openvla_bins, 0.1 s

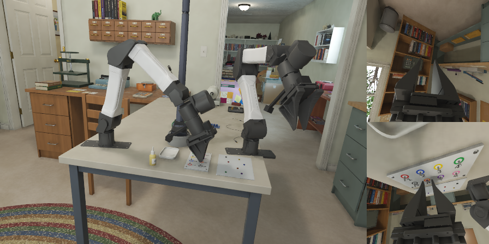R 62 131 860, 48 88 8, 33 -27 90, 18. L 335 13 687, 9 87 -49, 98 0 19, 30. Camera 391, 5 -96 -29

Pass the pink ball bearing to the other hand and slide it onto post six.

127 119 126 128 128 128 61 128 128 128 128 128 128 102
